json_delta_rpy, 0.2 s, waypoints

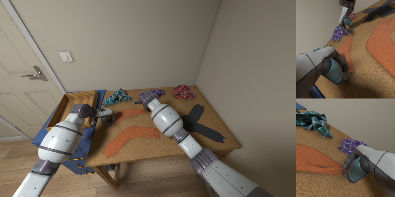R 808 -62 819, 1 0 -100, 99 -13 1, 2, tips 23 52 149, 30 72 152, 6 75 153. L 703 227 819, 2 -1 -100, -72 70 -2, 2, tips 23 -51 149, 30 -72 152, 6 -75 152. Base. Head -6 41. Camera 166 -9 1505, 75 -8 -66, -10 -99 0

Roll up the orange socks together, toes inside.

{"right": {"position": {"x": -1.1, "y": -0.8, "z": -3.2}, "rotation": {"roll": -0.1, "pitch": 0.1, "yaw": 0.0}, "grip": 0.02, "thumb": {"thumb_x": 0.0, "thumb_y": -2.0, "thumb_z": 2.0}, "index": {"index_x": 0.0, "index_y": -0.8, "index_z": 0.9}, "middle": {"middle_x": 0.0, "middle_y": -0.4, "middle_z": 0.8}}, "left": {"position": {"x": -1.0, "y": 1.1, "z": -4.0}, "rotation": {"roll": 0.1, "pitch": 0.2, "yaw": 0.0}, "grip": 0.01, "thumb": {"thumb_x": -1.0, "thumb_y": 1.0, "thumb_z": 1.0}, "index": {"index_x": 0.0, "index_y": 2.0, "index_z": 0.0}, "middle": {"middle_x": 0.0, "middle_y": -1.0, "middle_z": 1.0}}, "base": {"forward": -0.1, "left": 0.2, "turn_left": 0.0}}
